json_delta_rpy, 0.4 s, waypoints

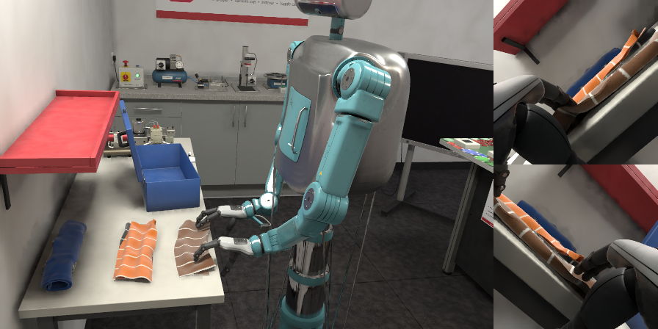R 342 -84 -6, 62 2 -79, 79 2 62, 91, tips 15 -6 125, 21 100 126, 4 100 125. L 363 103 -6, 62 -3 -79, -79 4 -62, 92, tips 15 6 124, 21 -100 125, 4 -101 125. Base. Camera 512 1192 768, -20 -91 -37, -98 19 6

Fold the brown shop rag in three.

{"right": {"position": {"x": 0.0, "y": 0.0, "z": -5.1}, "rotation": {"roll": 0.0, "pitch": 0.1, "yaw": 0.0}, "thumb": {"thumb_x": 0.1, "thumb_y": 0.1, "thumb_z": 0.0}, "index": {"index_x": -0.1, "index_y": -0.1, "index_z": 0.0}, "middle": {"middle_x": 0.1, "middle_y": 0.2, "middle_z": 0.0}}, "left": {"position": {"x": 0.0, "y": 0.2, "z": -4.8}, "rotation": {"roll": 0.0, "pitch": 0.1, "yaw": 0.0}, "grip": 0.95, "thumb": {"thumb_x": 0.1, "thumb_y": -0.8, "thumb_z": -0.1}, "index": {"index_x": -0.1, "index_y": 0.6, "index_z": -0.2}, "middle": {"middle_x": 0.1, "middle_y": 0.8, "middle_z": -0.3}}, "base": {"forward": 0.1, "left": 0.0, "turn_left": 0.0}}
